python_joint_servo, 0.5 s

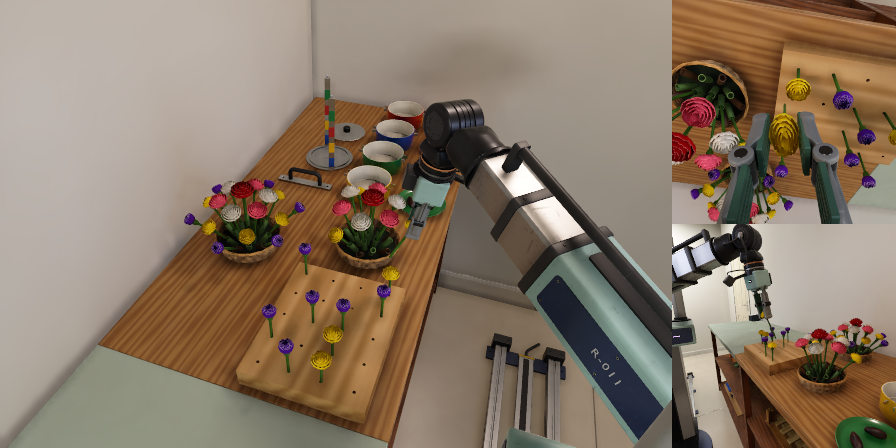R joints -44 105 60 60 6 -96 -56, 462 428 184, 3 17 -99, -98 -18 -6, 22. Torso joints 653. Camera -258 335 773, 73 25 -64, 33 -94 1
arm.servo_j([-0.767, 1.827, 0.060, 0.060, 0.098, -1.683, -0.969])
arm.gripper.move(0.022)
torso.move(0.653)

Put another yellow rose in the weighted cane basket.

arm.servo_j([-0.560, 1.699, 0.091, 0.091, 0.297, -1.501, -0.999])
arm.gripper.move(0.021)
